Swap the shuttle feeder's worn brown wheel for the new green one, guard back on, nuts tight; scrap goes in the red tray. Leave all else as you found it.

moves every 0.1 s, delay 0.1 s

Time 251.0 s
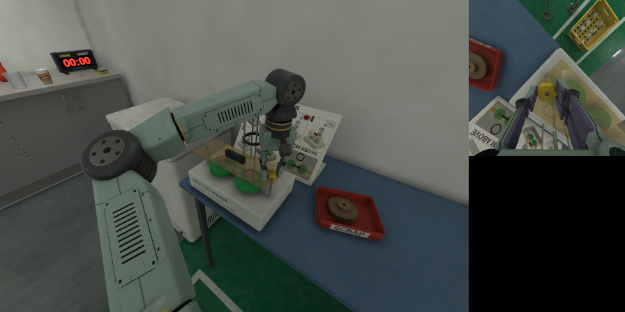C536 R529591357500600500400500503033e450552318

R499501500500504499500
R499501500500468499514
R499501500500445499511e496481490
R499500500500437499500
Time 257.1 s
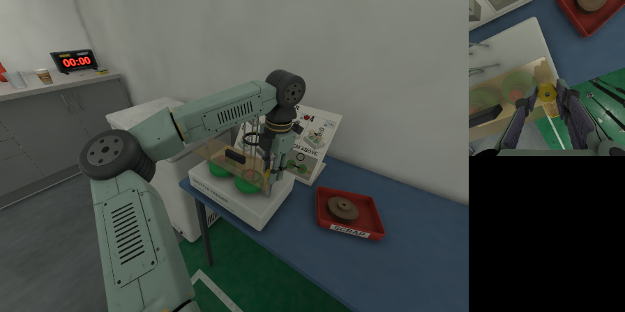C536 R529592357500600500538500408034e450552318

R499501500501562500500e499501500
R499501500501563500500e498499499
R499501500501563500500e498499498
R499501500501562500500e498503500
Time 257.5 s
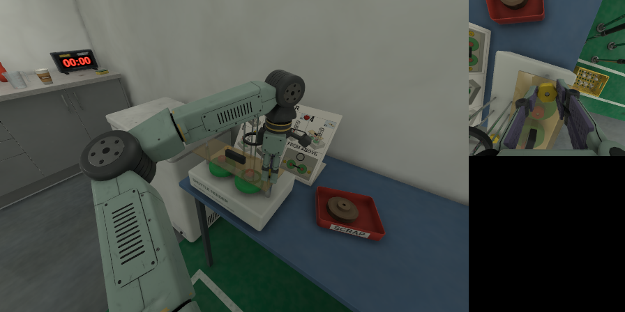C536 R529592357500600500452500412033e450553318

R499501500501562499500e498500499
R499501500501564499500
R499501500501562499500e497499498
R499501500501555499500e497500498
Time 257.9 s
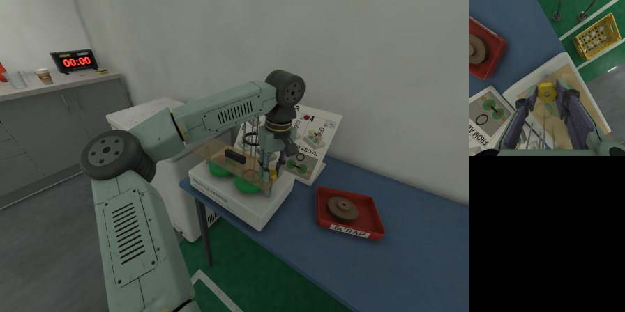C536 R529592357500600499402500481033e450553319

R499501500501543499500
R499501500500525499500
hold
R499500500500502499500
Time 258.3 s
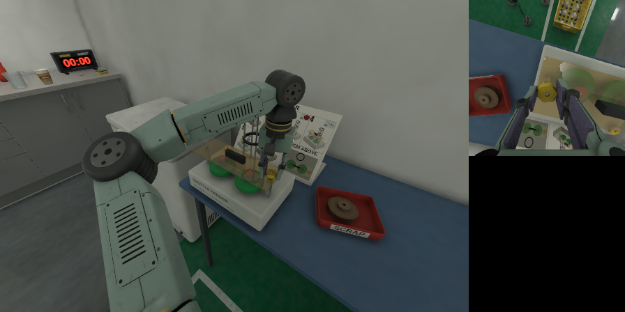C536 R529592357500600500409500542033e450554319

hold
hold
R500500500500500500500
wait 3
R499499500500476499515
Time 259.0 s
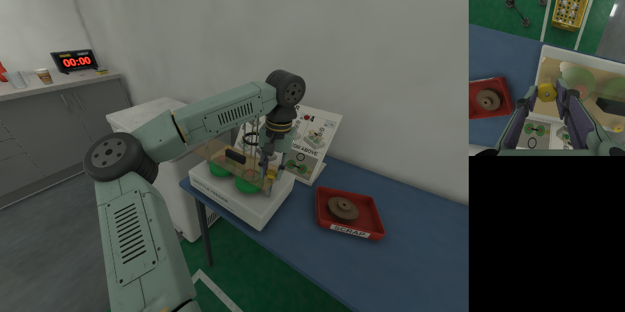C536 R529592357500600500410500544033e450554319

R499500500500453499511
R499501500500442499500
R500501500499439500500
R500500500499439500500
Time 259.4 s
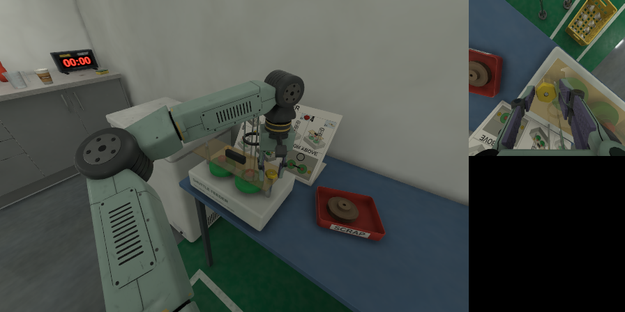C536 R529592357501600500400501493045e449550317

R500500500500437500500e500489495
R500500500500437500500
R500500500500437500500e500500500
R500499500500436500500
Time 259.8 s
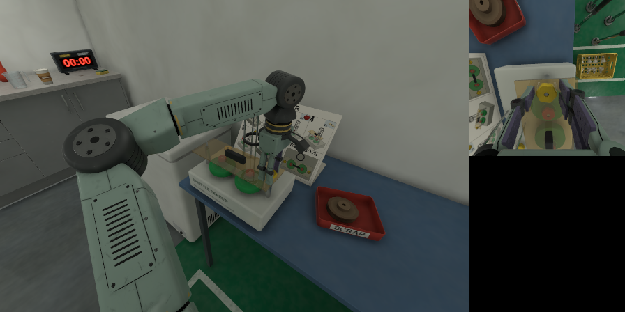C536 R529592357500600500442501419044e449544314

R500500500500436500500e500503502
R500500500500438500500e501500501
R500501500500437500500e500505503
R500500500500438500500e501498499
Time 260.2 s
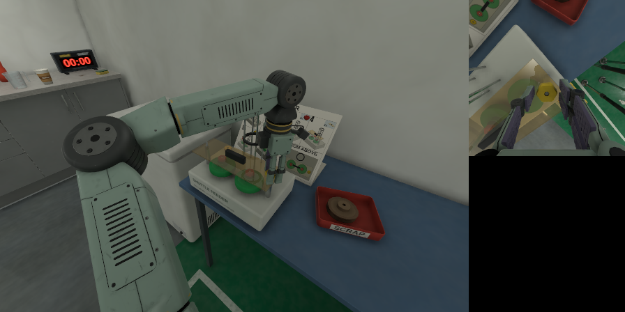C536 R529592357500600501528501404044e450544315

R500500500500439500500e501501501
R500500500499446500500
R500500500499459500480
R500500500500493500500e500500500
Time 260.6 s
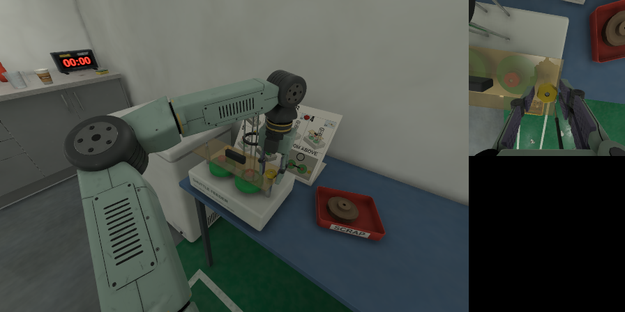C536 R529592357499600500590501456044e450544315

R500500500501527500500
R500500500500547500500
R500500501500553500500
R500500500500554500500
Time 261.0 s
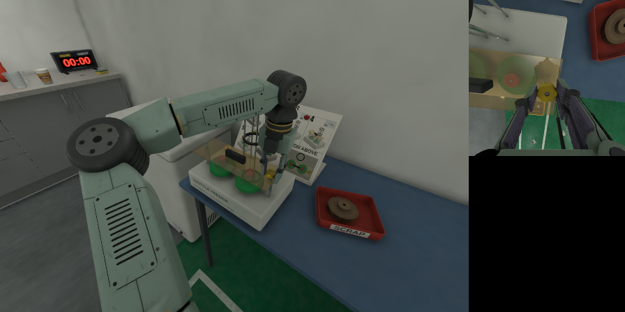C536 R529592357499600500579501439034e450546316

R500500500500553499500
R500500500500546499500
R500500500500539500500e499506502
R500500500500531500500e499496498
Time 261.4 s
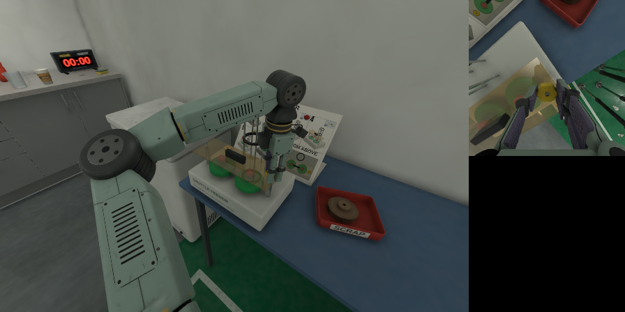C536 R529592357500600500519500402033e450553318

R500500500500525500500
R500500500500523500500
R500500500500522500500
R500500500500521500500
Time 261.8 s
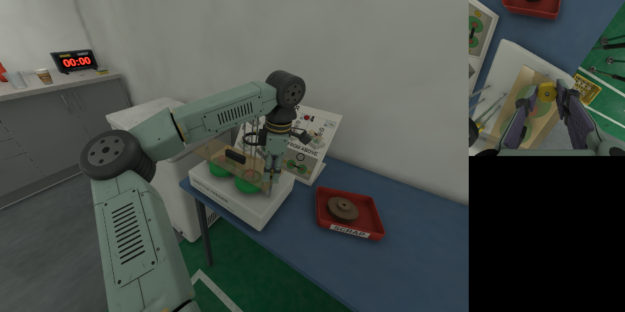C536 R529592357500600500480500402033e450553318

R500500500500521499500e498498498
R500500500500521499500e498490495
R500500499500522500500
R500500499501522500500
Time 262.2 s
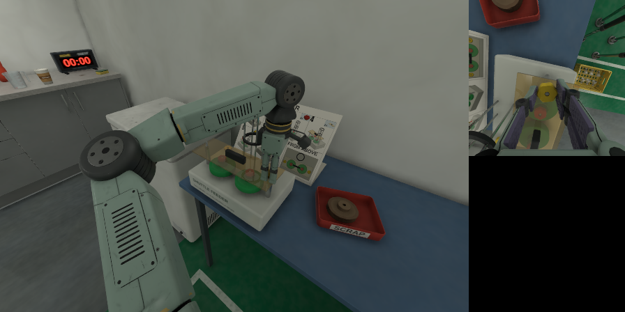C536 R529592357500600500452500412033e449552318

R500500499501521500500
R500500499501516500500
R500500499500511500500
R499500499500509500500
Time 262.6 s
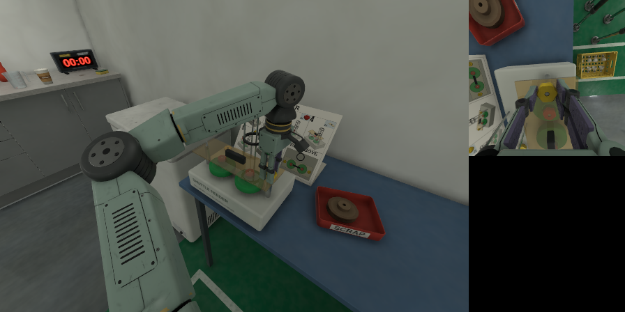C536 R529592357500600500430501429033e449553319

R500500500500498500500
hold
hold
R500500500500499500500
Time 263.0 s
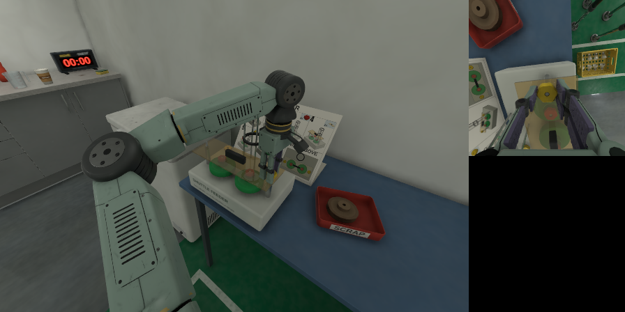C536 R529592357500600500428501430033e450554319

hold
R500499500500502500500
R500498500500512500500
R500497500500519500500e500497499
R500497500500515500500
R500497500500507500515
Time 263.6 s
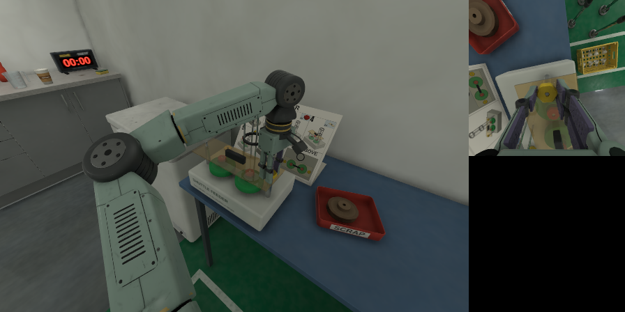C536 R529592357500600500420500440033e450554319

R499497500501503500514
hold
R500500500
hold
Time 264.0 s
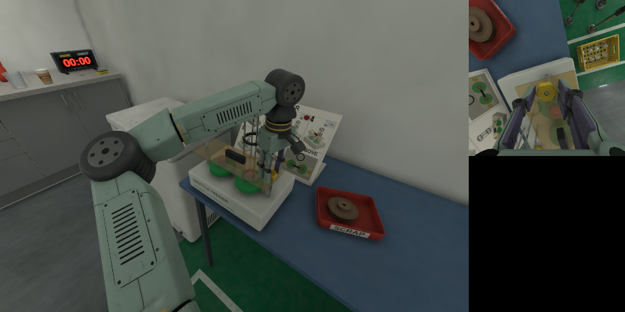C536 R529591357501600501417501444045e449553318

hold
R499498500
R499493501500499500500
R496486503500495500500
